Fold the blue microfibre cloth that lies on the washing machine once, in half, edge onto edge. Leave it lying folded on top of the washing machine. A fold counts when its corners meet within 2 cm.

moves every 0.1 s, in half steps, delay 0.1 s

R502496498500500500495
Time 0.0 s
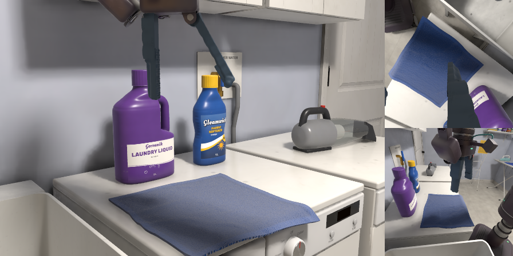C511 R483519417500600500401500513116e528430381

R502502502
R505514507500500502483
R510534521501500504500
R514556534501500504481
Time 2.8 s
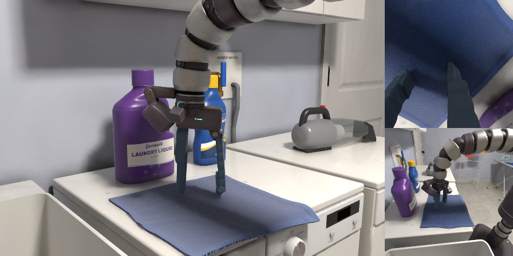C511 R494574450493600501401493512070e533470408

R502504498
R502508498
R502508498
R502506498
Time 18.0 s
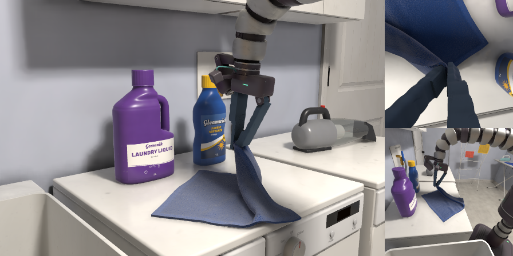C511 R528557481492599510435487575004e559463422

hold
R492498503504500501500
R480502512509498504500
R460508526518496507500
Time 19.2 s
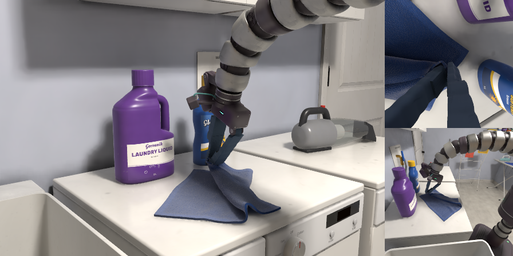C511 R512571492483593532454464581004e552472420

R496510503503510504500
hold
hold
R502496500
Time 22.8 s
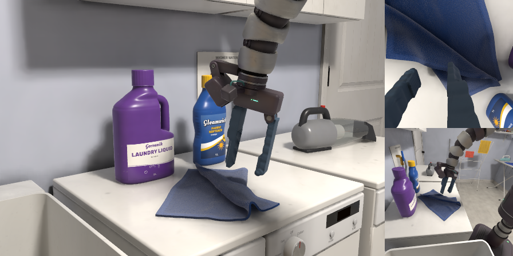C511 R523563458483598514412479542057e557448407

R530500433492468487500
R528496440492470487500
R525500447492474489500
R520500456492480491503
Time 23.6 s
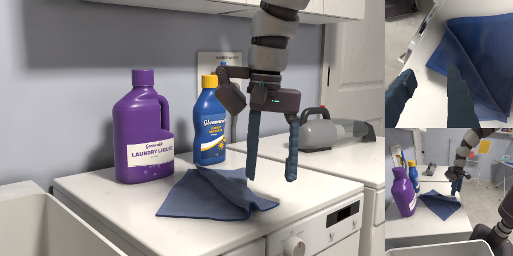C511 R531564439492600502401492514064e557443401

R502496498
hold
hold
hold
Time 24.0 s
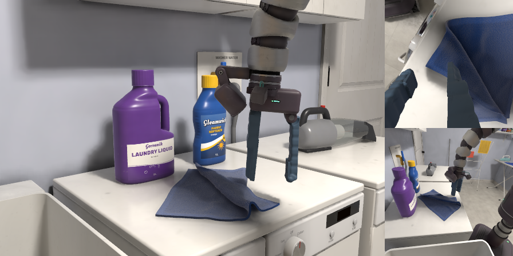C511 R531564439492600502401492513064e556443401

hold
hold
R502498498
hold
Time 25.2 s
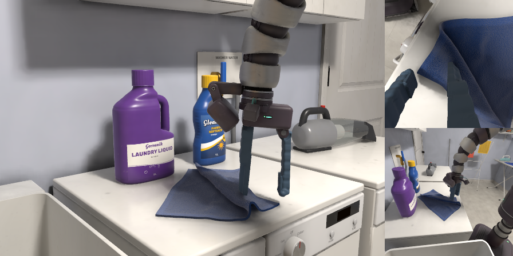C511 R527574439492600501401492511064e552452404

R497524496
R500516498
R500508498
hold
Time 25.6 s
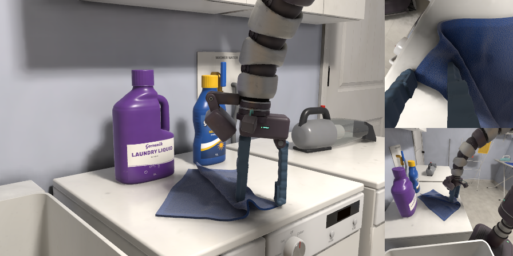C511 R526577439491600502401491510064e552454404

hold
R502506498499500506500
R502504498500500510500
hold
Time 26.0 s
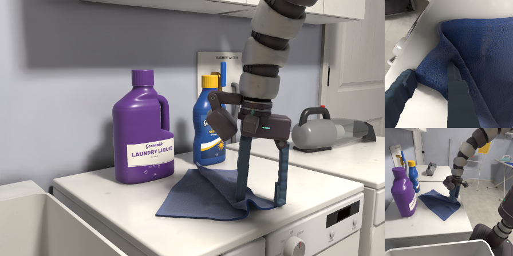C511 R526577439488599501401488510064e553454405

R502504498
hold
hold
R502502498501500504500
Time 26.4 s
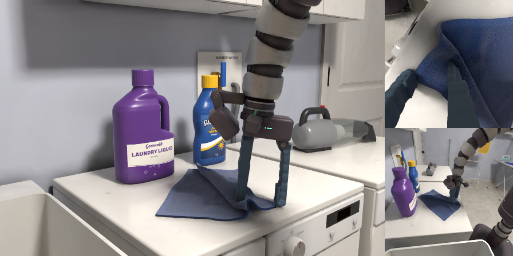C511 R526577439487599502401487510064e554453405

R502502498501500506500
hold
hold
R502504498500500502500
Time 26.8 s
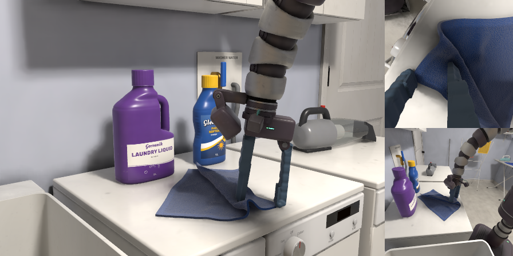C511 R526577439485599502402485510064e556453405

hold
R502504498500500502496
hold
R502502498501500504493
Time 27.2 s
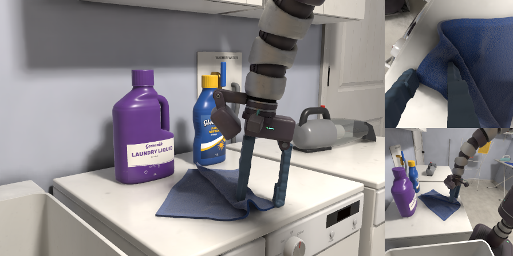C511 R526577439485599502402485511060e556453405

hold
R502502498501500504493
R502502498501500506500
R502502498501500508493
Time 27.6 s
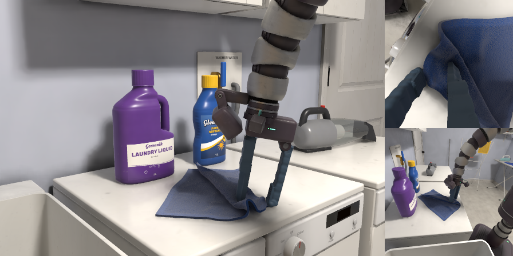C511 R526577439482598502402482510046e558453406

R501502496501500508500
R502502498499500508493
R502502498500500512500
R502500498503500514494
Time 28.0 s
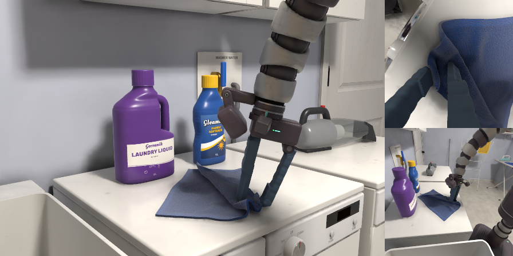C511 R526577439477597502403477510032e561453407

R502502498502500512500
R502502498499500508500
hold
R502502498500500500494
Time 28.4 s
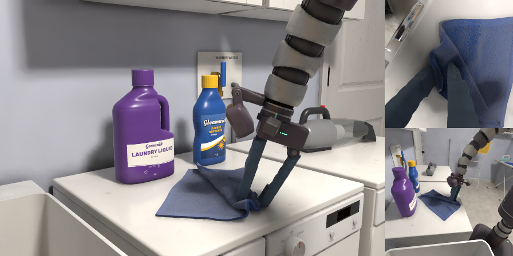C511 R526577439469595503406469510026e569454409

hold
hold
hold
R502502498500498500493
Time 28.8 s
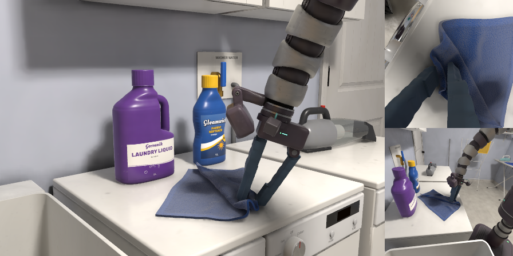C511 R526577439469595503406469510020e569453409

hold
hold
hold
R503500495502500500487
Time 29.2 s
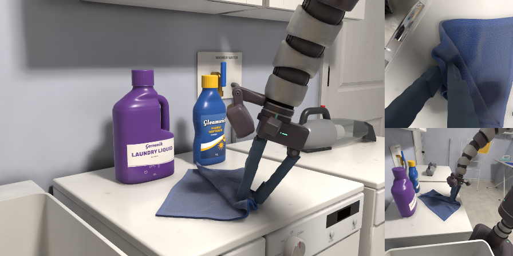C511 R526577439469595503406469510013e569454409

R507500495
R509500496
hold
hold
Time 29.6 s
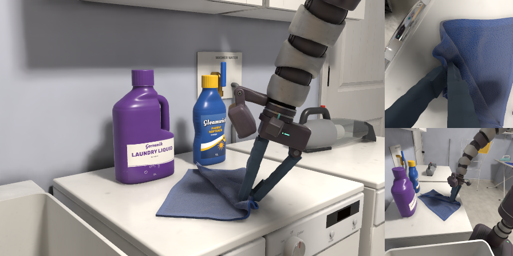C511 R527577439468595504406468509003e570453409

hold
R499490496500498498500
R493476497500494498500
R483454495500488498500
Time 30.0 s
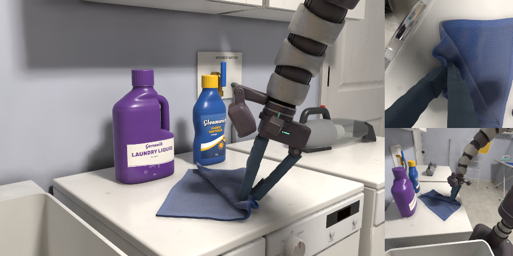C511 R527576439469595503405469508003e570453408

R474434493499482496500
R459424489499476496500
R444426486499472496500
R432442486499470496500
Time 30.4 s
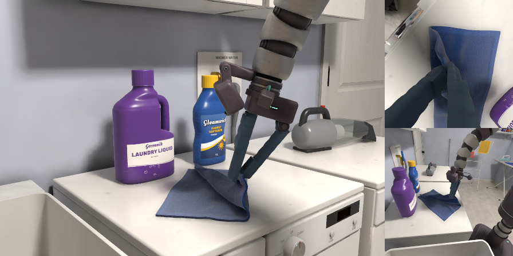C511 R519562438472596500404472495003e564445405

R428458483499470496500
R436482485500474498500
R451502487500480498500
R466508492500486500500
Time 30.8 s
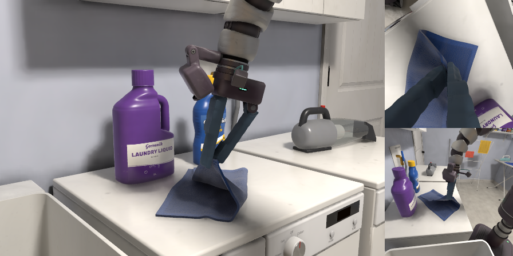C511 R504556435477597493406476474003e550444402

R480504493500492502500
R493500497
hold
hold
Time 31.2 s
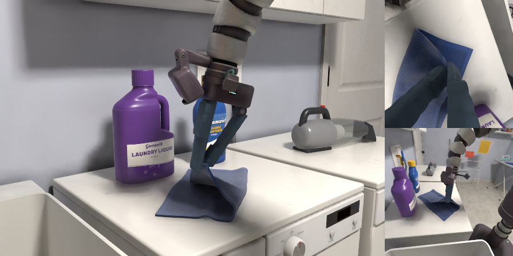C511 R501558434476597493408475471003e548446402

hold
R491500494502496498500
R479506488502490498500
R462520481502484498500
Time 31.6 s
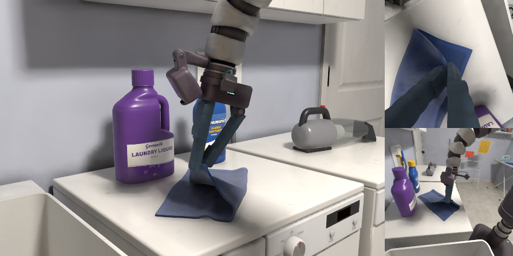C511 R500558434477597493408476469003e547446402

R454532480502480498500
R456538484502480500500
R468538490502482500500
R480538491502484500500
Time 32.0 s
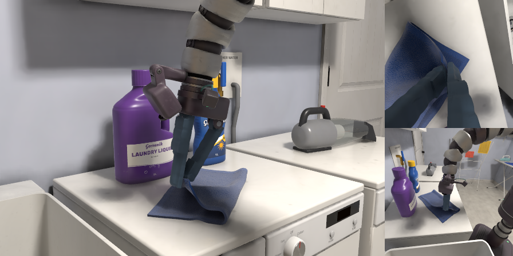C511 R490566430481598490412478457003e538454401

R484532493502484502500
R489524494502488502500
R493518495502492500500
hold
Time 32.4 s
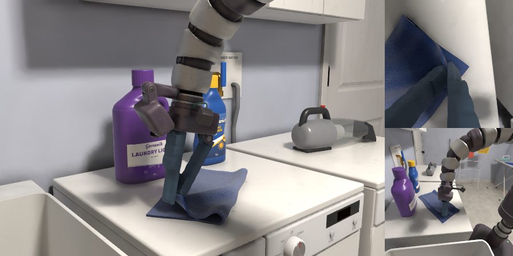C511 R487573430482598489417479448003e534462402

hold
R504496497
hold
hold
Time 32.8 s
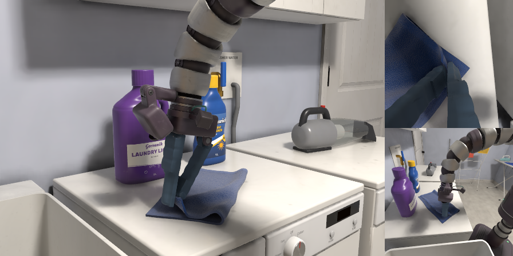C511 R487574429483598489418480447003e533463402

hold
R492496499
R484496503
R482496503
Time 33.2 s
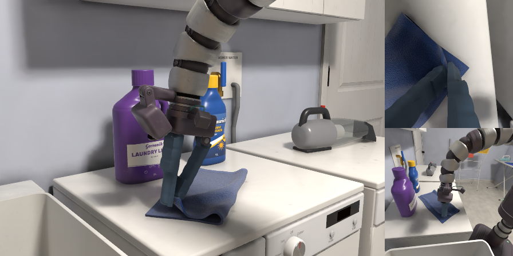C511 R485574430483598489418480447003e532464402

R485496505
R490496502
hold
hold
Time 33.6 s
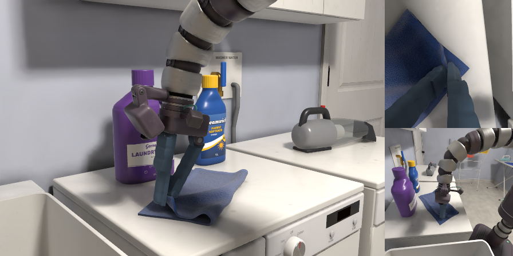C511 R482574431483598489418480447003e531466403

hold
hold
R505486503
R508476509
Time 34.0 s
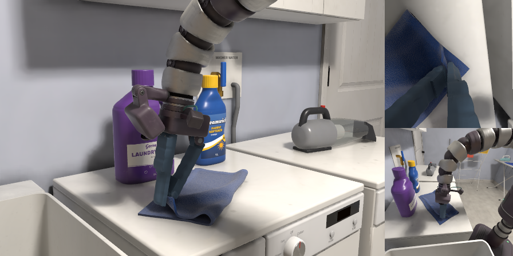C511 R483573431483598490418480447003e531465403

R511464514
R509458515
R501462514
R488474512e489510504
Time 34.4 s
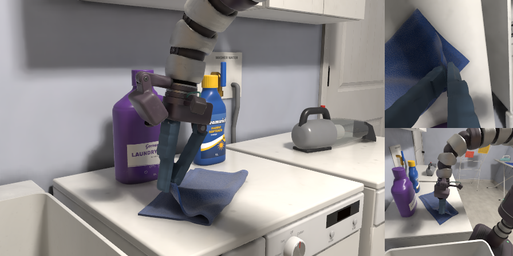C511 R484566434483598489418480447003e533462404

R480500504e480524502
R484524491e479530498
R488532490
R492528489
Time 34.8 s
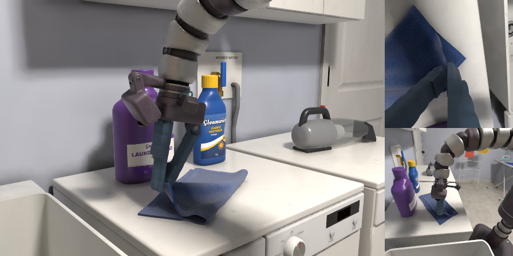C511 R480569434483598489418480447003e530466404

R494520491
R497514492
hold
hold
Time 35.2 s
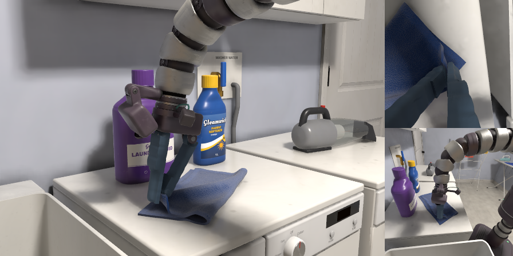C511 R479574433483598489418480447003e528470403

R502496498
hold
R502496498500500500513
hold
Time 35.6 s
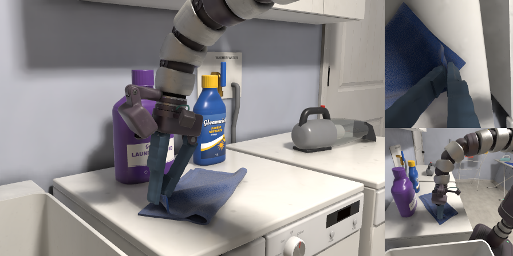C511 R479574433483598489418480447004e528469403

hold
hold
R502496498500500500506
R502486498
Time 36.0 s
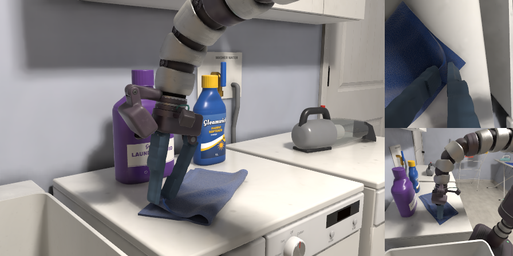C511 R479574433483598489418480447019e528469403

R502472498500500500508
R500448498
R502430498500500500507
R521420504502498498500
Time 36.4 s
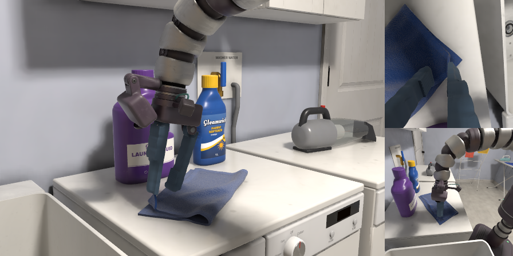C511 R479566433482598490417480447034e529466403

R543424512503498493507
R554426518504500491500
R554432518504500491504
R548446516502500491500
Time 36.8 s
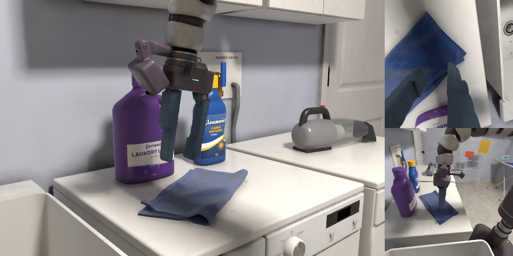C511 R487551436486599493417485447047e534452401

R539456515503500493500
R526470509
R515480505
R509490502500500498500
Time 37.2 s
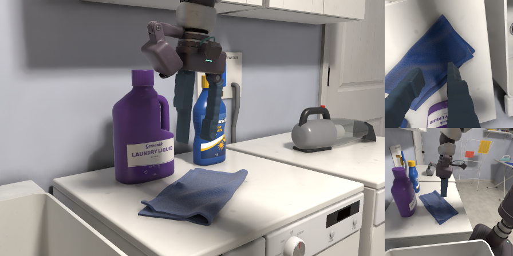C511 R495543438490599495417488446048e538445400

hold
hold
R495508497498502500497
R487522494497504505485
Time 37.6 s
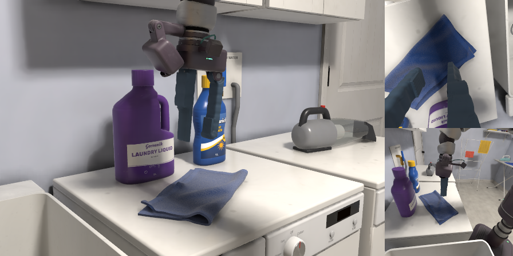C511 R495543439490599494416488447046e538446401

R472546493496506511500
R460564493493510516485
R452576495491512518500
R452580493491512518490
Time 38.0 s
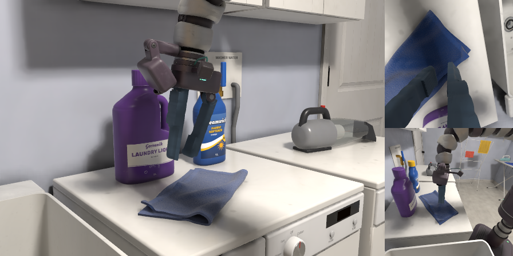C511 R488554438482598490415480452020e537453404

R457570490493512516500
R465556488496508513500
R472546479
R473536476501502504500
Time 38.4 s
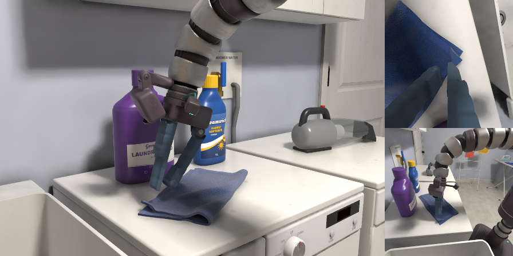C511 R479569437473595486414469459014e535467408

R480526477
R487522482
R493516485
R496510491
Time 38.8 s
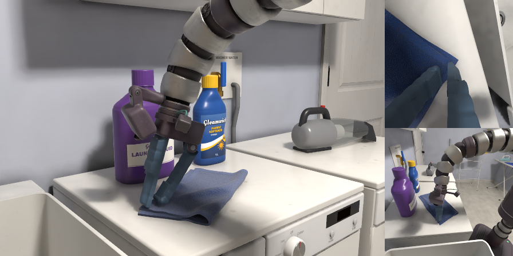C511 R475576432472595486414469460014e531471406

R499502494
hold
R500500498
hold
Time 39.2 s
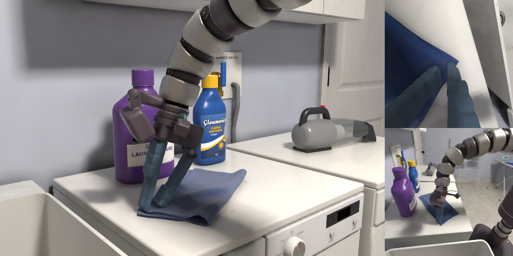C511 R474577432472595487414469460013e531472405

R502498498
R502486500
R504472499502500500504
R511448502502500498500
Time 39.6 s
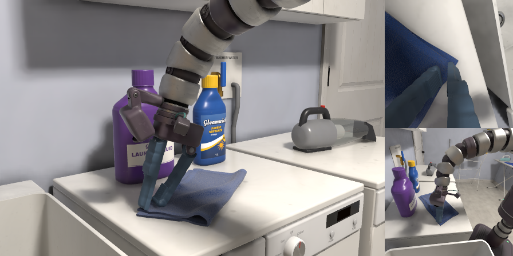C511 R474575432472595487414469460016e531470405

R523426506503500495514
R543416512504500489500
R557418514505500485514
R562420515507500482500
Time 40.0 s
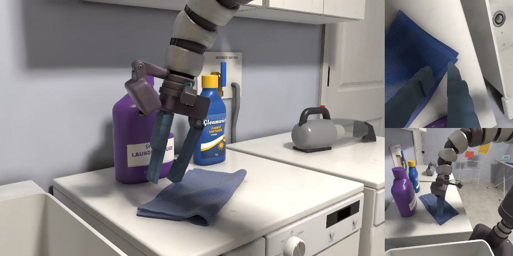C511 R480561434476597490412474459033e534459403

R560426515507498482508
R550434515505498485500
R543446512502500487500
R530466507501500492503
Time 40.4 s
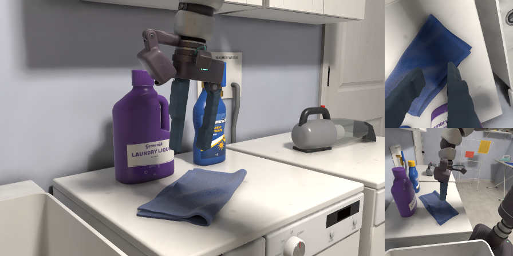C511 R493545438487599496410487458048e538445400

R519480503501500494500
R510490498
hold
R502496498
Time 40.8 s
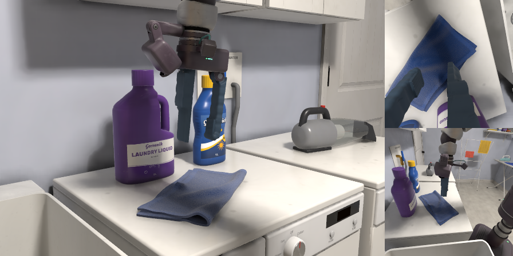C511 R495543438490599496410489458051e538444399

hold
hold
R502496498
hold
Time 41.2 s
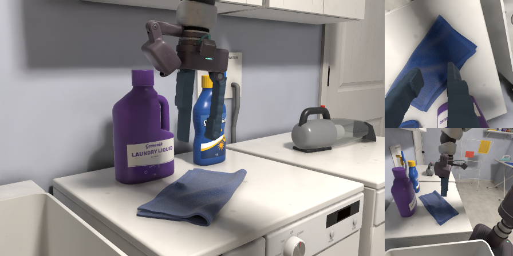C511 R495543438490599496410489458051e538444400

hold
hold
hold
hold
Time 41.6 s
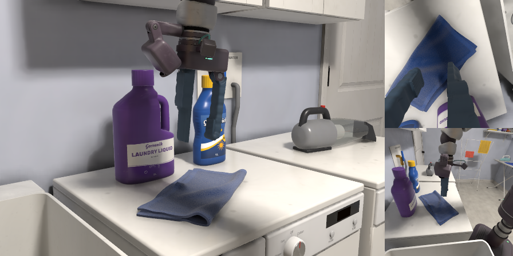C511 R495543438490599496410489458051e538444400

hold
hold
hold
hold
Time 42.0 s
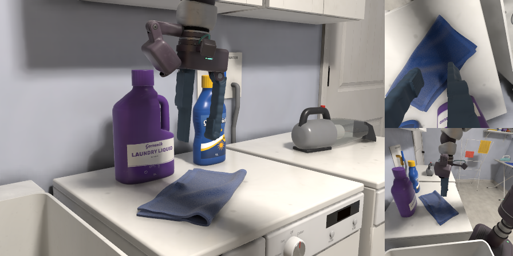C511 R495543438490599496410489458051e538444400

hold
hold
